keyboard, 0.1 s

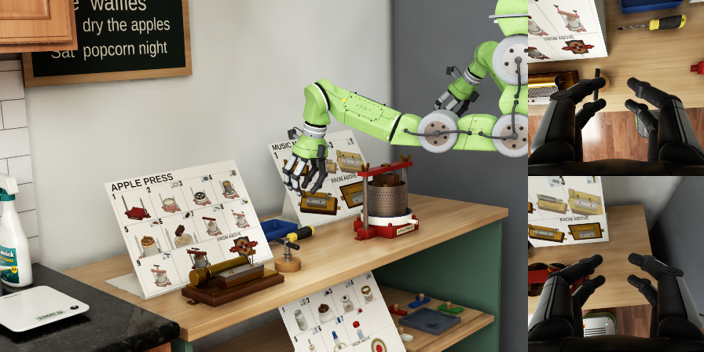R 581 259 2311, -41 77 49, 77 0 64, 35, tips 18 -26 146, 18 25 147, -18 26 147, -18 -25 147. L 87 385 1844, -21 96 18, 79 6 61, 30, tips 19 23 147, 18 -23 146, -18 -23 147, -18 22 147. Base. Camera 592, -1 19 98, 100 4 0

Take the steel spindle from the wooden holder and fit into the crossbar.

L> a8 f13 s8 k2 e1 l3
